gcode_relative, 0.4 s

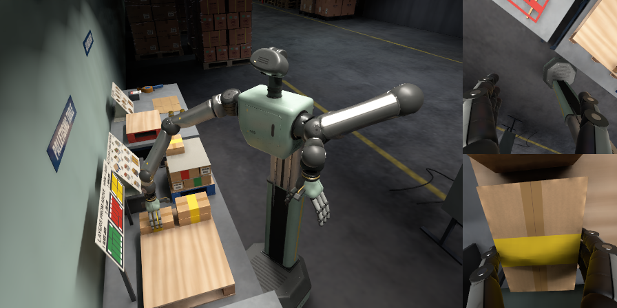R 504 -464 148, 0 0 -100, 51 86 -1, 124, tips 0 -75 145, 23 66 147, 0 66 147, -23 66 147. L 332 354 610, 0 0 -100, 0 -100 0, 126, tips 0 76 145, 23 -74 147, 0 -74 147, -23 -74 147. Base. Camera 1063 702 1364, -60 -58 -55, -68 73 -3

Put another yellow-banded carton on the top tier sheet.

T1 G91 G1 X-2.7 Y-2.3 Z48.1 A0.1 B0.2 C-1.0 S108.4
T1 M100 (thumb) 0.0 1.5 -0.7
T2 G91 G1 X0.2 Y-0.6 Z0.1
